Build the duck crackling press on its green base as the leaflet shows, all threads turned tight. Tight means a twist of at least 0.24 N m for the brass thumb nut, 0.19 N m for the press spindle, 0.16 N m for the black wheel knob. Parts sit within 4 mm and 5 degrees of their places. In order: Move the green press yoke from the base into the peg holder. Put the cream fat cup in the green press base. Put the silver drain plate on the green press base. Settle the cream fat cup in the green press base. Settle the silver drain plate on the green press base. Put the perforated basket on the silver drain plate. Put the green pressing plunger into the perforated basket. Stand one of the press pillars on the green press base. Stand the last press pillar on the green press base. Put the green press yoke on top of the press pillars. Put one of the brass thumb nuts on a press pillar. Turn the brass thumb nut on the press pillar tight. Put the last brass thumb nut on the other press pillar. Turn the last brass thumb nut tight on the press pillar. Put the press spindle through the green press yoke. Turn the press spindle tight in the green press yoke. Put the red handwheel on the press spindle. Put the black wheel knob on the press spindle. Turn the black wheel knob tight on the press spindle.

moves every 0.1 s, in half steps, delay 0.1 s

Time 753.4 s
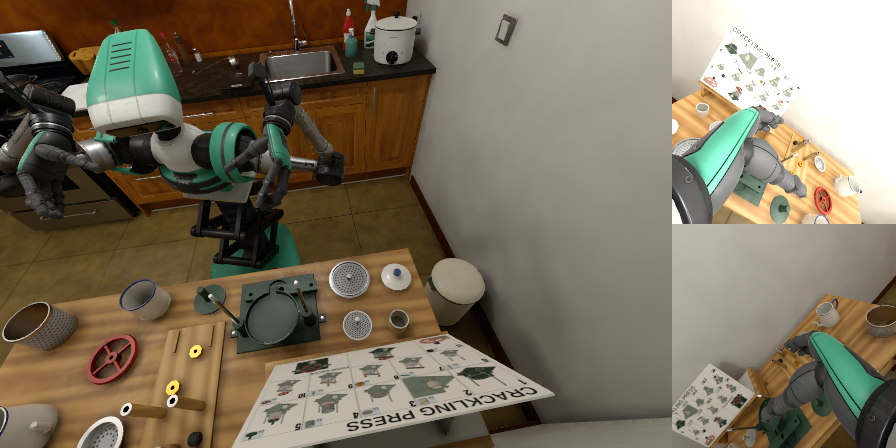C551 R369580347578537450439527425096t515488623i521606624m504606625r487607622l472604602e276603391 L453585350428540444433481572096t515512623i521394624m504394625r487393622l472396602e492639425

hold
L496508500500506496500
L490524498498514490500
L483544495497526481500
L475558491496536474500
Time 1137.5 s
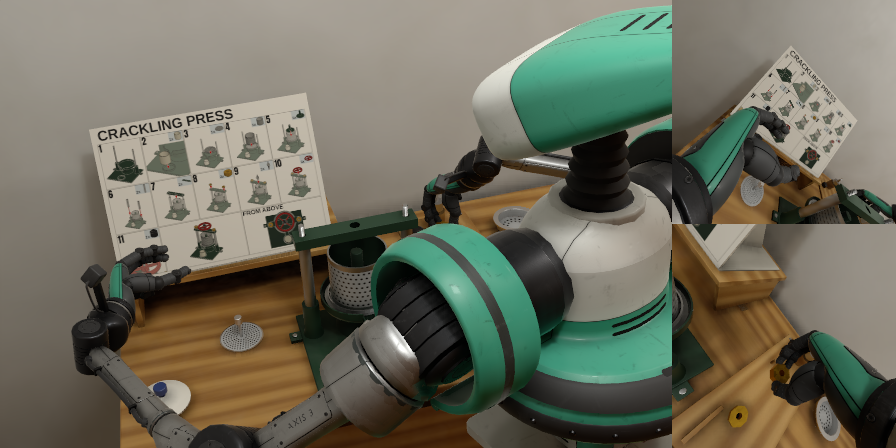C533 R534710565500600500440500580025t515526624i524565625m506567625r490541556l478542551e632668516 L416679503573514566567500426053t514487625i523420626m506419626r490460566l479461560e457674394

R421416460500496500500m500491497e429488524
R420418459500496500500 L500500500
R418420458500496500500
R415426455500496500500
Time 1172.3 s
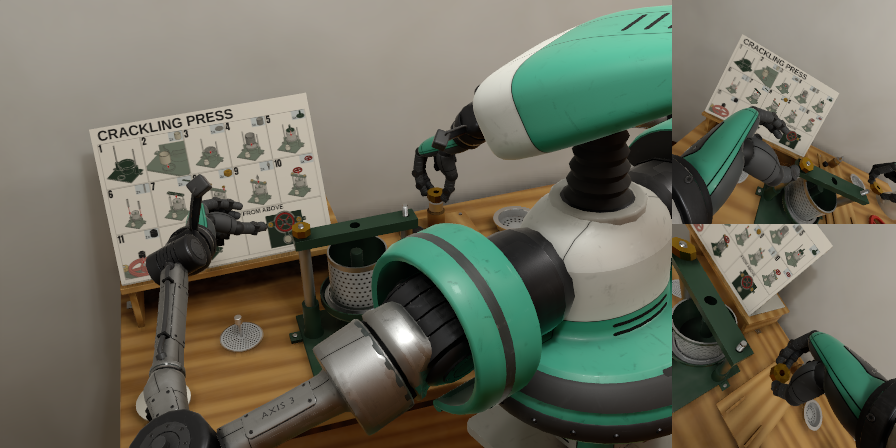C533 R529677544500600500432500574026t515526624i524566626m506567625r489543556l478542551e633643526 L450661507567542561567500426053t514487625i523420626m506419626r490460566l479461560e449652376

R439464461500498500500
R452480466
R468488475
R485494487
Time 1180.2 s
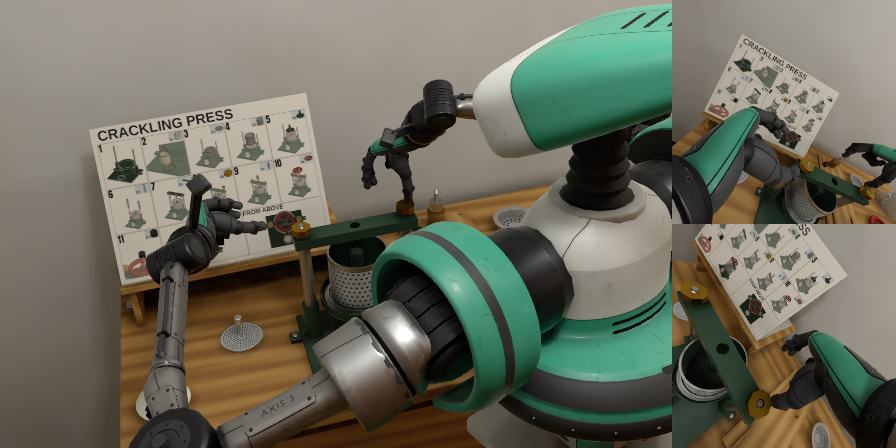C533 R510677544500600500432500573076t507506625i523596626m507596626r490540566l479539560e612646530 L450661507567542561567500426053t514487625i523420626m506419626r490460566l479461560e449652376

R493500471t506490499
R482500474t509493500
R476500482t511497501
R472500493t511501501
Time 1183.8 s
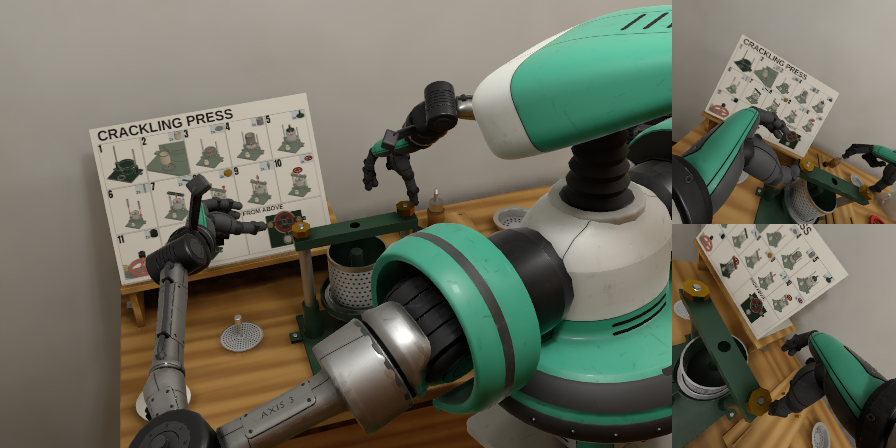C533 R510678545500600500431500573085t508496623i523596626m507596626r490540566l479539560e613645530 L450661507567542561567500426053t514487625i523420626m506419626r490460566l479461560e449652376

R500500496t509496500
R502500488t509498500
R506500478t509499501
R501500470t510501501
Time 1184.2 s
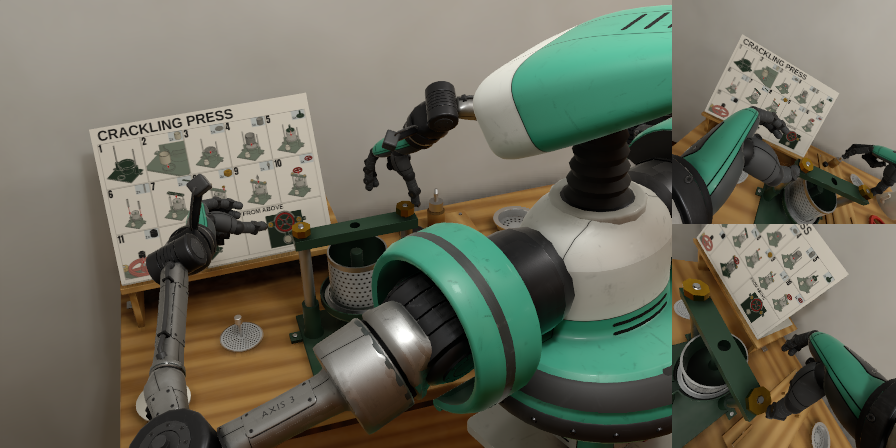C533 R511678544500600500431500572089t510493623i523596626m507596626r490540566l479539560e613646530 L450661507567542561567500426053t514487625i523420626m506419626r490460566l479461560e449652376

R493498468t510502501
R482500474t509504501
R475500484t507506501
R472500496t502506501
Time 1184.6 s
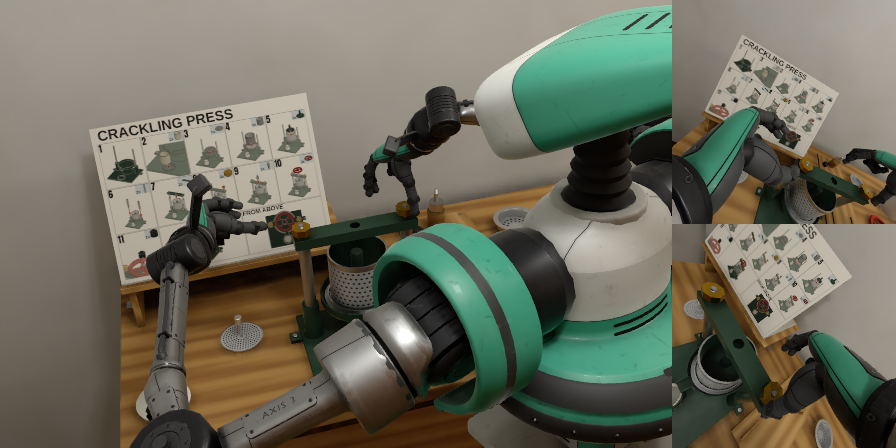C533 R510678539500600500431500572090t519492623i523596626m507596626r490540566l479539560e611646530 L450661507567542561567500426053t514487625i523420626m506419626r490460566l479461560e449652376

R475500507t499506501
R482500515t496503501
R488500521t494501500
R497498526t493502500
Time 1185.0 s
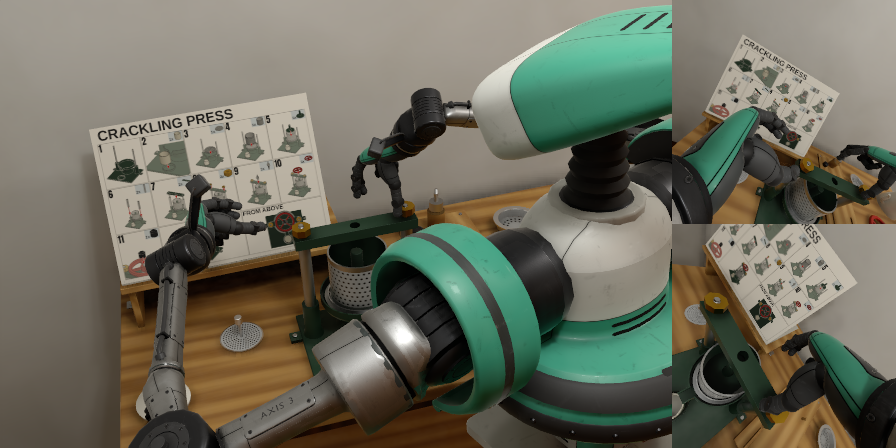C533 R504678539500600500431500573085t522496624i523596626m507596626r490540566l479539560e606646530 L450661507567542561567500426053t514487625i523420626m506419626r490460566l479461560e449652376

R506498531t491503500e511490501
R519500527t489503500
R530500524t486502500
R537502512
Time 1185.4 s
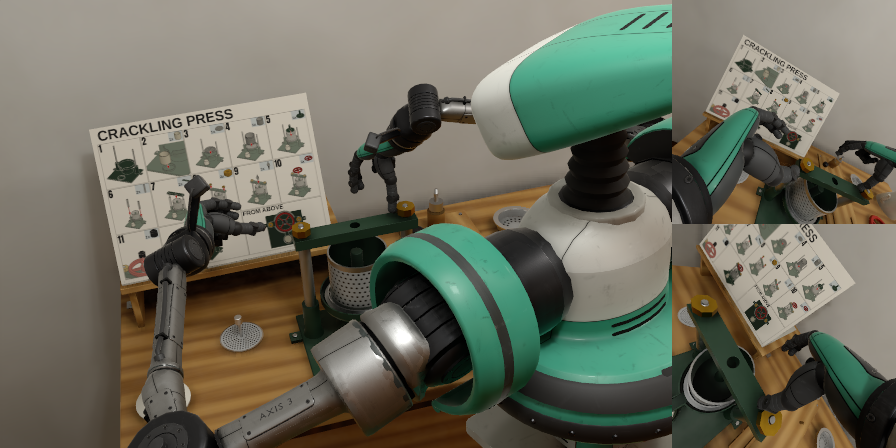C533 R504678543499600500432500573081t526500625i523596626m507596626r490540566l479539560e607645530 L449661506567542561567500426053t514487625i523420626m506419626r490460566l479461560e449652376

R538502498t482491498
R530502483t487486497
R520500472t494483497
R504500468t502491499
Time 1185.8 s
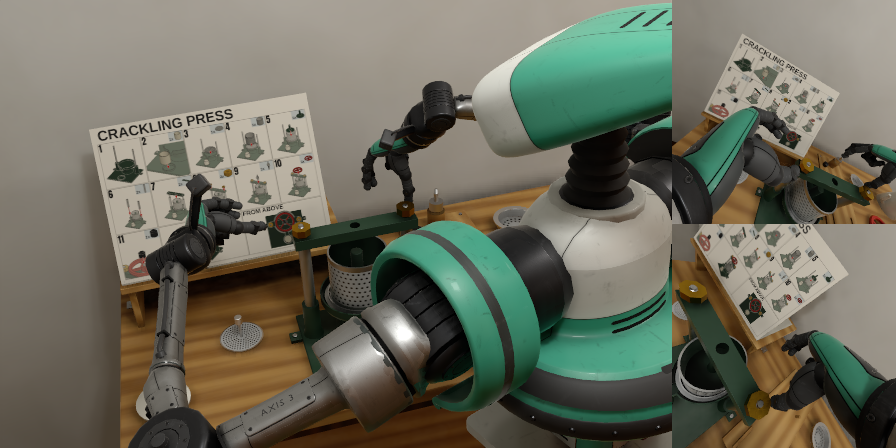C533 R510678545500600500432500573079t507502624i523596626m507596626r490540566l479539560e613645530 L450661507567542561567500426053t514487625i523420626m506419626r490460566l479461560e449652376

R492500473t507498501
R484500480t509502502
R477500487t509504502
R472500496t508507502
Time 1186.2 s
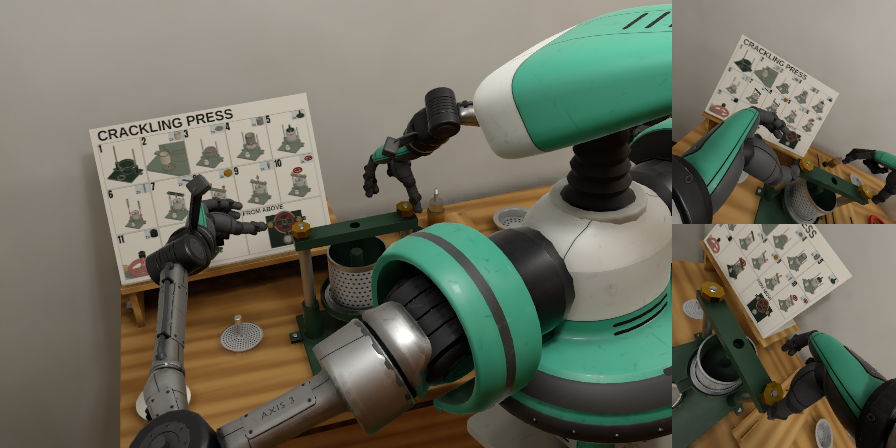C533 R510678539500600500431500573090t509492623i523596626m507596626r490540566l479539560e612646530 L450661507567542561567500426053t514487625i523420626m506419626r490460566l479461560e449652376

R472498505t506509502
R477498517t504511502
R483500527t501511501
R494500531t498510501
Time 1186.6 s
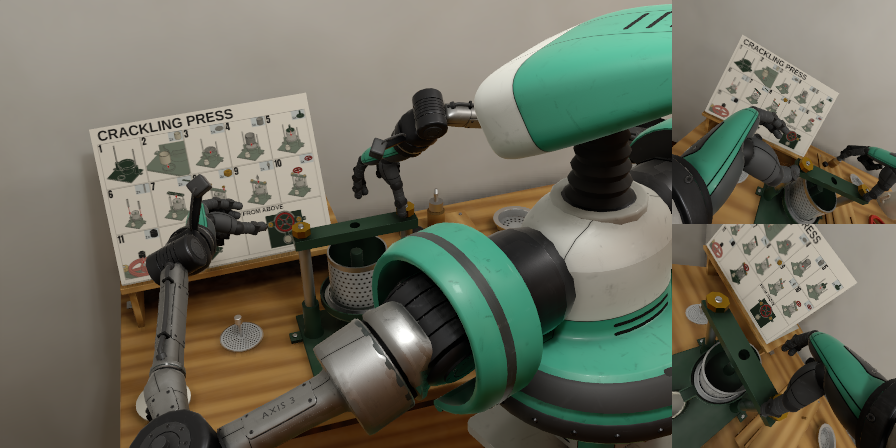C533 R505678539500600500431500573088t519493624i523596626m507596626r490540566l479539560e606646530 L450661506567542561567500426053t514487625i523420626m506419626r490460566l479461560e449652376

R507500532t495508500
R519500527t493504500
R528500520t490501500
R531502506t489496500
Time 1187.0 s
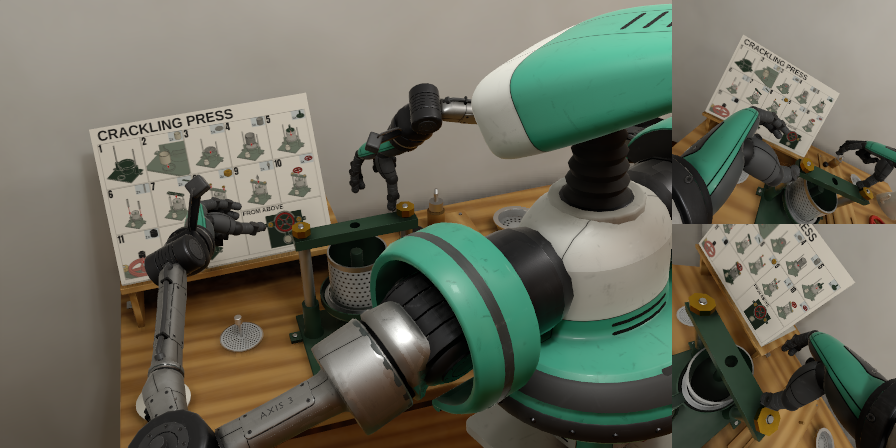C533 R504678544500600500432500573076t523506625i523596626m507596626r490540566l479539560e607646530 L449661507567542561567500426053t514487625i523420626m506419626r490460566l479461560e449652376

R532502495t490491499
R529502482t492486499
R522502473t496482498e521496500
R511500465t502483498
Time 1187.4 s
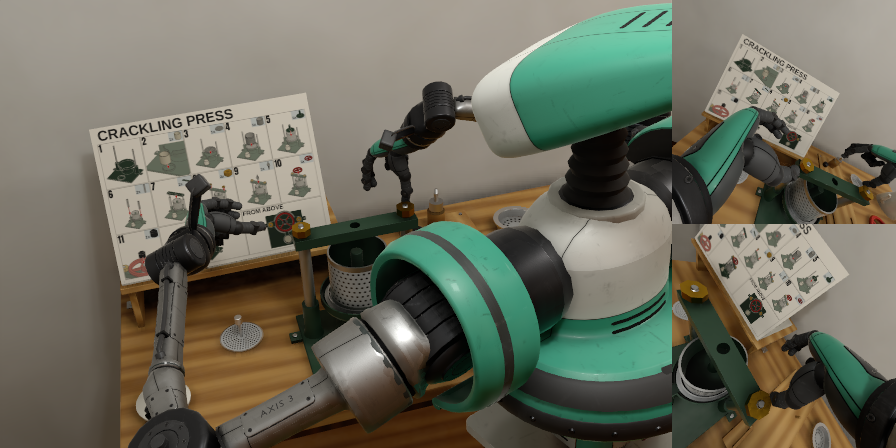C533 R510678545500600500432500573073t509509625i523596626m507596626r490540566l479539560e612646530 L450661507567542561567500426053t514487625i523420626m506419626r490460566l479461560e449652376

R500500463t505487498
R492500466t507492499
R488500473t505502501
R493500484t503505502
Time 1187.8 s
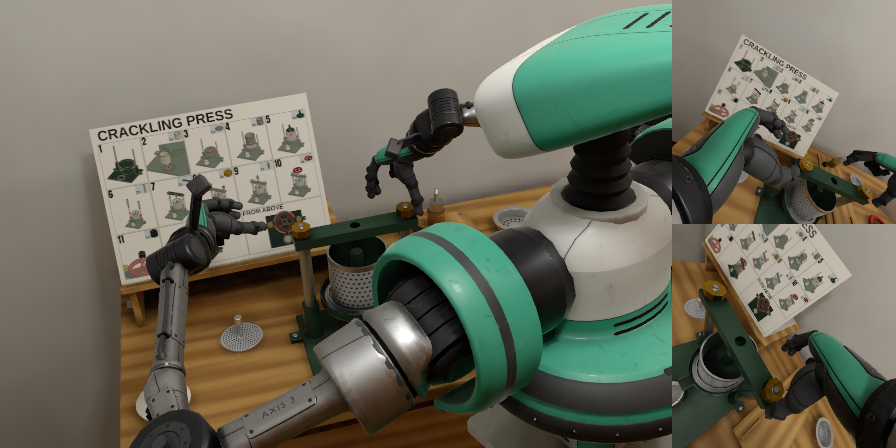C533 R511678537500600500431500573090t512491623i523596626m507596626r490540566l479539560e613646530 L450661507567542561567500426053t514487625i523420626m506419626r490460566l479461560e449652376

R498500495t501506502
hold
Rt500502500
hold
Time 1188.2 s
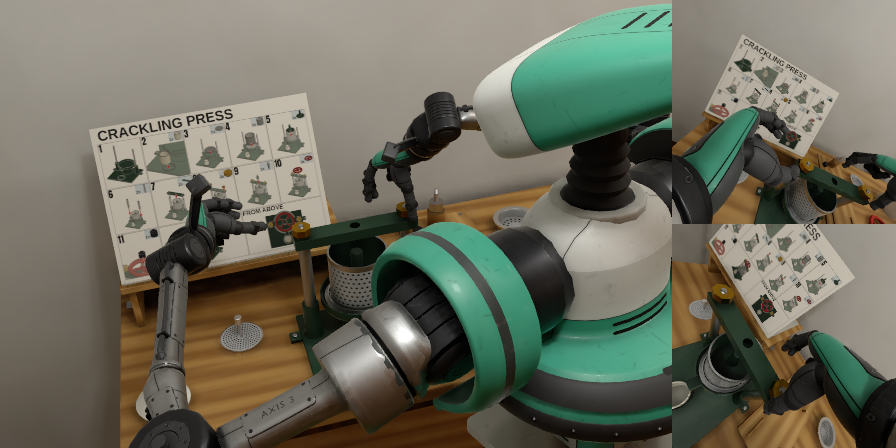C533 R510678535500600500431500573085t515497625i523596626m507596626r490540566l479539560e611646530 L450661507567542561567500426053t514487625i523420626m506419626r490460566l479461560e449652376

hold
R489500508
R480502516
R474502518
R474500518
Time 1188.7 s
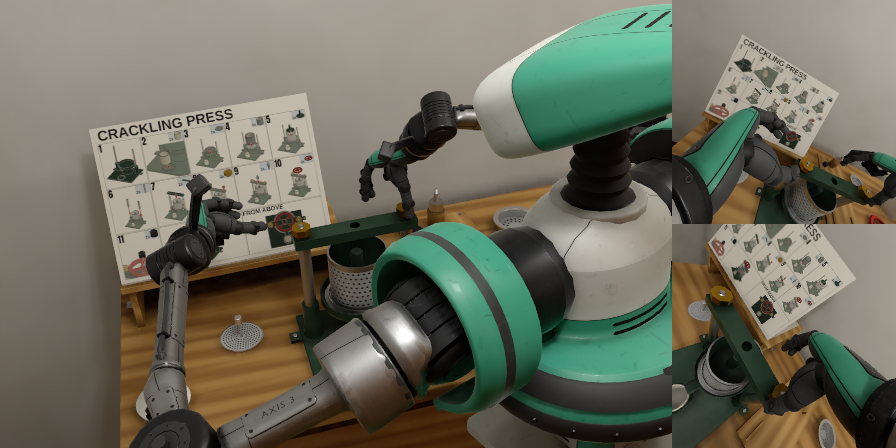C533 R508679537500600500431500573086t515496624i523596626m507596626r490540566l479539560e609646530 L450661507567542561567500426053t514487625i523420626m506419626r490460566l479461560e449652376

R478498522
R487498527t498507501
R499500531t496508501
R510500531t494508501
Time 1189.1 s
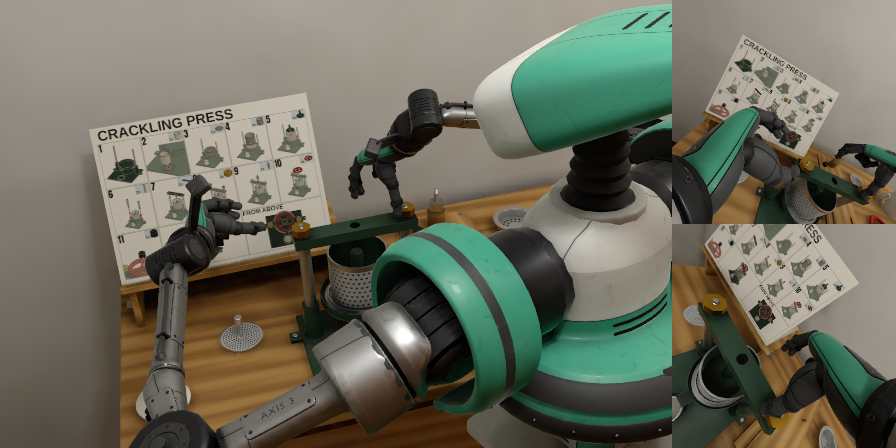C533 R503679540500600500431500573089t520493624i523596626m507596626r490540566l479539560e605646530 L450661506567542561567500426053t514487625i523420626m506419626r490460566l479461560e449652376

R523500529t490506501
R532502520t487503500
R539504508t485498499
R541502496t487492498
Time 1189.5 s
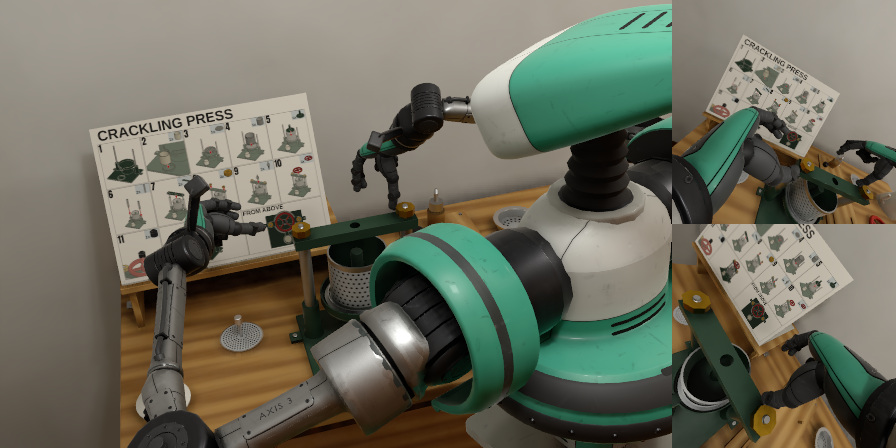C533 R505678545500600500432500573074t520508626i523596626m507596626r490540566l479539560e608646530 L449661507567542561567500426053t514487625i523420626m506419626r490460566l479461560e449652376

R540504481t486486498
R528500467t495485498e525494500
R511500460t504494500
R494500458t508499500
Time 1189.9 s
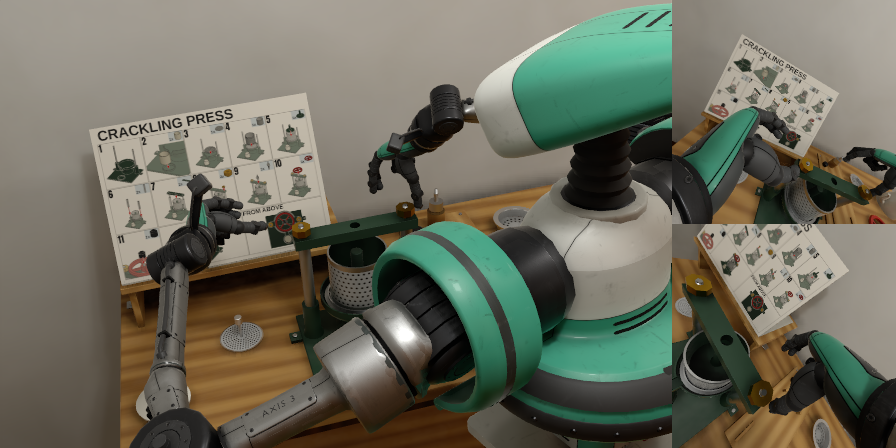C533 R513679542499600500432500573084t507498624i523596626m507596626r490540566l479539560e615646530 L450661507567542561567500426053t514487625i523420626m506419626r490460566l479461560e449652376

R482500467
R481500480
R489498491
hold
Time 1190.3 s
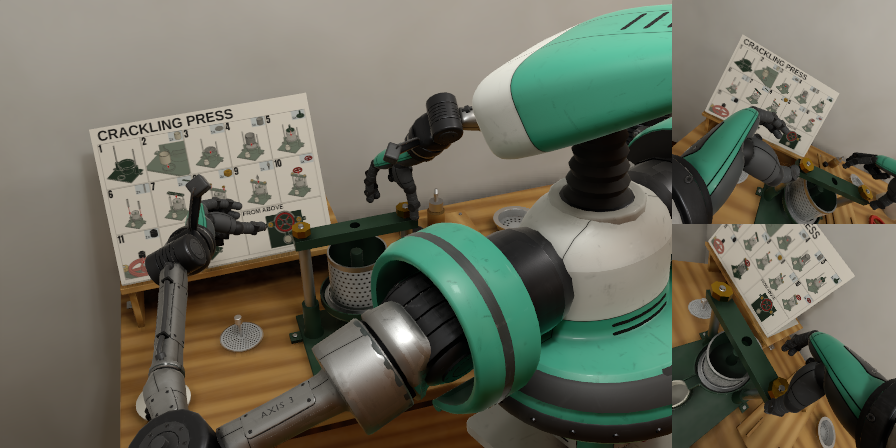C533 R510679536500600500431500573085t514497624i523596626m507596626r490540566l479539560e612646530 L450661507567542561567500426053t514487625i523420626m506419626r490460566l479461560e449652376

hold
R500500500
hold
hold
R505498498500486500500t500507501i500497500m500495500
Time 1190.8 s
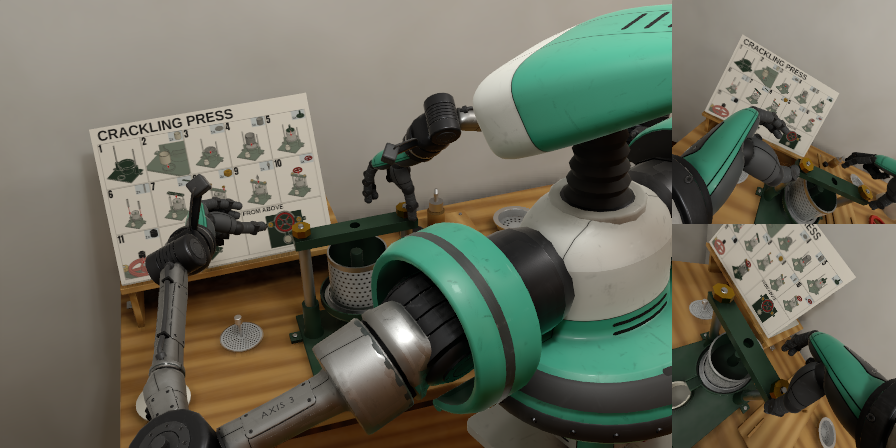C533 R510679535500600500431500573085t515497624i523596626m507596626r490540566l479539560e611646530 L450661507567542561567500426053t514487625i523420626m506419626r490460566l479461560e449652376

R511498497500472500500t500513501i500491500m500489500
R516498493500458500500t500513500i500490499m500488499
R518498492500446500500t500510500i500491500m500488500
R517498494500430500500t500494500i500490500m500489500
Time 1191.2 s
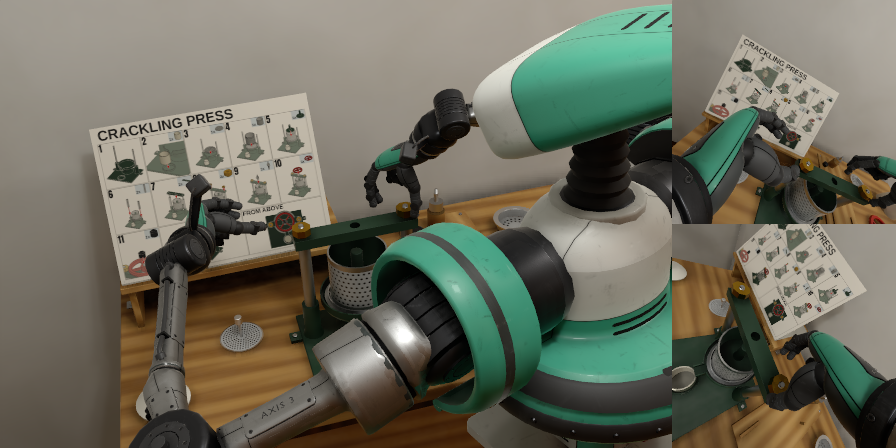C533 R512679534500600500417500555063t515508625i523587625m507585625r490540566l479539560e616646529 L450661507567542561567500426053t514487625i523420626m506419626r490460566l479461560e449652376

R515500494500420500500t500491500i500490500m500495500
R512498495499420502500i500496500m500495500
R509498496497430501500t500498500m500499500
R506498497497446501500t501513500i500496499m500494499r500500499l500500499
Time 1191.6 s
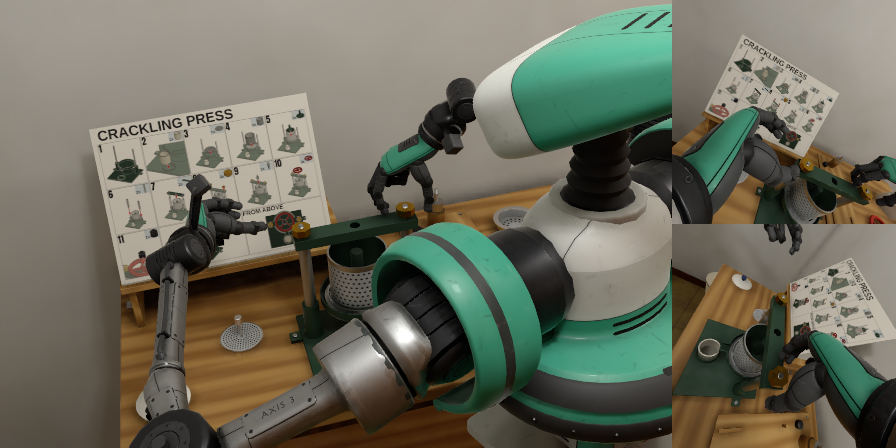C533 R515678533500600501400500504061t515502625i523578626m507577625r490540566l479539560e622646529 L450661507567542561567500426053t514487625i523420626m506419626r490460566l479461560e449652376

R504500497499462502500t500501500i500497500m500499500r501500500l500501500
R503500499500480500500t500504499l501500500
Rt500505499r500500501l500500501e499494502
Rt500510500
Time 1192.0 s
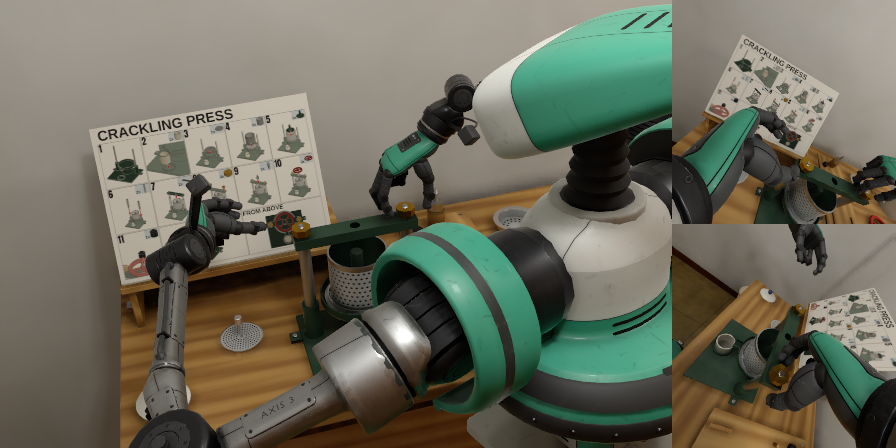C533 R516678533500600500402500481053t515507625i523575626m507575625r491540566l479539560e621647529 L450661507567542561567500426053t514487625i523420626m506419626r490460566l479461560e449652376

Rt500511500i500495499m500495499r500500499l500500499
Rt502527495i499486497m499487496r500500497l501500497
Rt500503500i500501500m500501500r500499500l501500500
Rt499502501i501500501m500500502r500500501l500500501
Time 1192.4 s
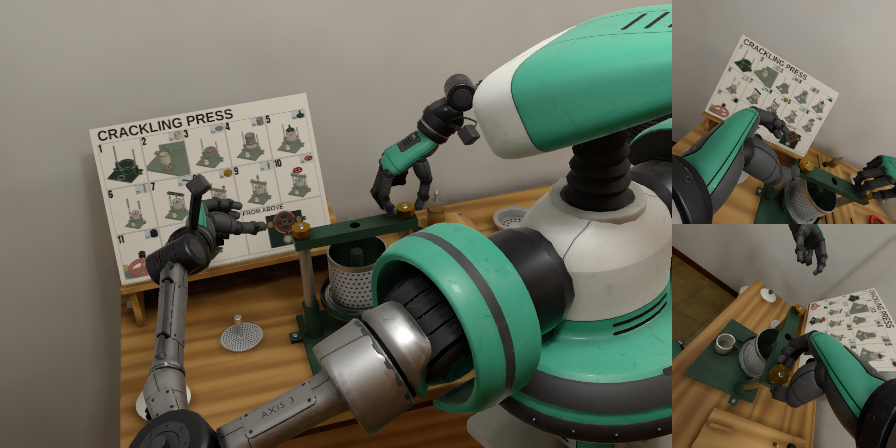C533 R516678533500600500402500481028t516525623i523567624m506567623r490540564l479539558e621646529 L450661507567542561567500426053t514487625i523420626m506419626r490460566l479461560e449652376

Rt500505499i500499500m500499500r500500501l500500501
Rt501518495i499490498m500490497r500501498l500500498
Rt503528491i498485496m499486495r500500497
Ri499488497r500500497l501500497
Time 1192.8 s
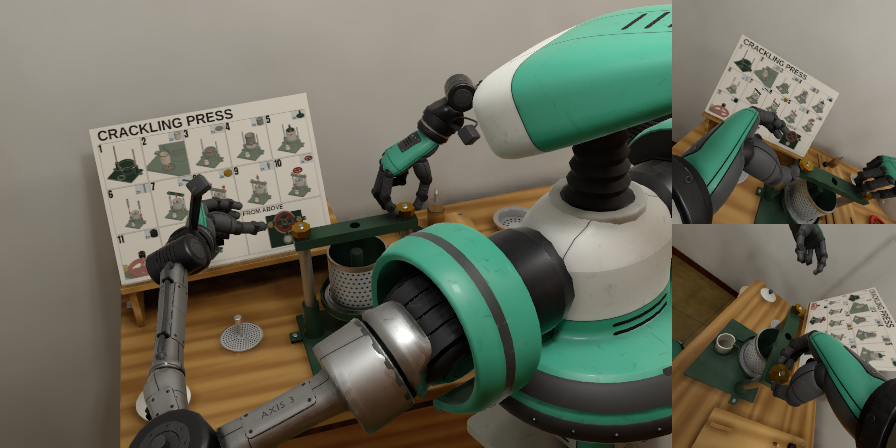C533 R516679533500600500402500481027t515526624i523567624m506567624r490540564l479539558e621646529 L450661507567542561567500426053t514487625i523420626m506419626r490460566l479461560e449652376

Rr500500497
Rm500489496r500500497l501501497
Rr500500497
Rr500500497l500500498
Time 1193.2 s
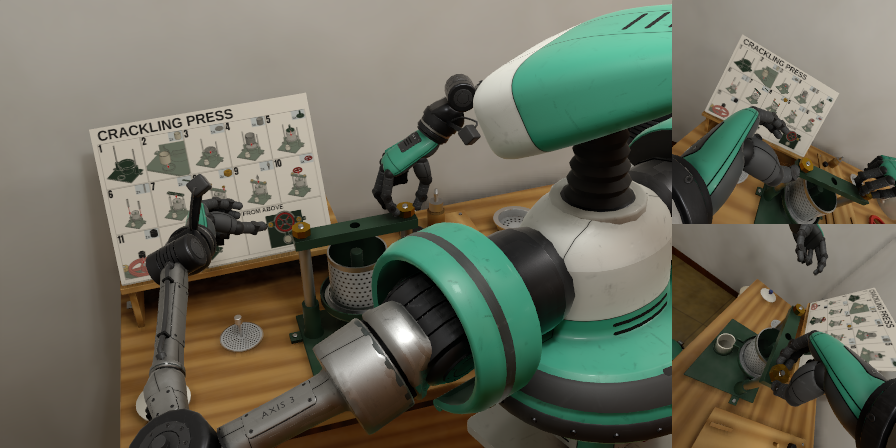C533 R516679533500600500402500481025t515526624i524566624m505566624r490540561l479540555e621646529 L450661507567542561567500426053t514487625i523420626m506419626r490460566l479461560e449652376

Rr500501497l500500498
hold
R498500499500512500500
R498500499500534500500r499501498l500501499
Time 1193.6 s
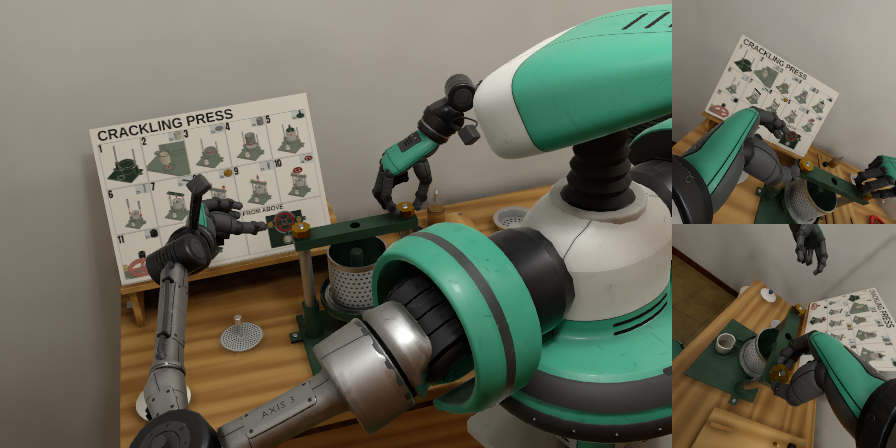C533 R516679533500600500402500482025t515526624i524566624m506566624r491541558l479540553e621646529 L450661507567542561567500426053t514487625i523420626m506419626r490460566l479461560e449652376

R498500499500552500500
R499500502500560500500
R499500502500560500500t507526491r500502499l500501499
R499500502500560500500
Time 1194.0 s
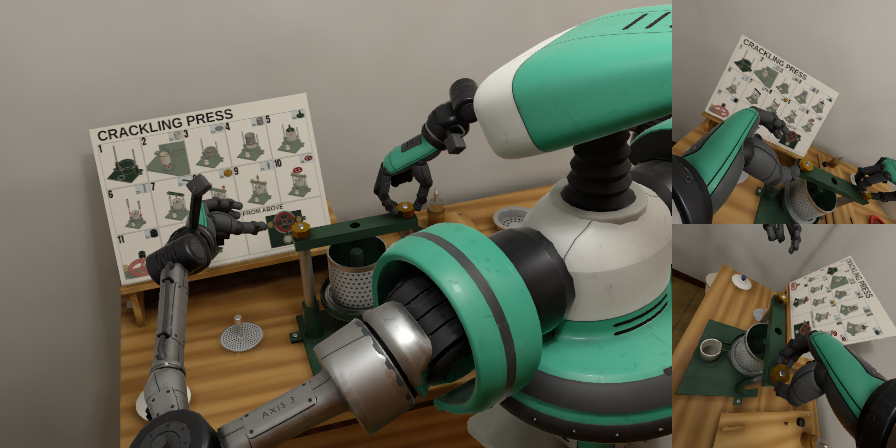C533 R516679533500600500401500517024t511527623i524565624m506566624r490542556l478541552e623645528 L450661507567542561567500426053t514487625i523420626m506419626r490460566l479461560e449652376

R498500499500560500500
R498500499500560500500t511525492i498489497
R498498499503560499500
R500500500501560498500t514525492m500489496e465498505
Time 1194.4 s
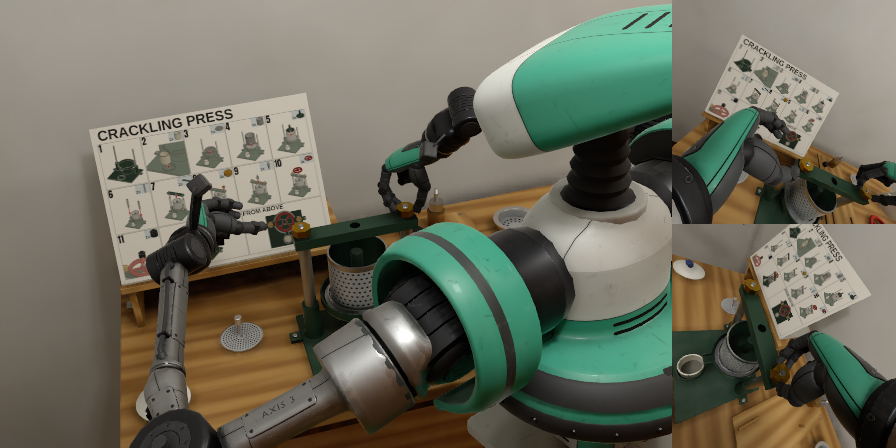C533 R516679533500600499417500555023t508528623i524565624m506566624r490543556l478542551e622646529 L450661507567542561567500426053t514487625i523420626m506419626r490460566l479461560e449652376

R500500500500552500500
R500498500500538500500t517525492
R498498499501528498500
R498500499501524498500t519525491i497489496
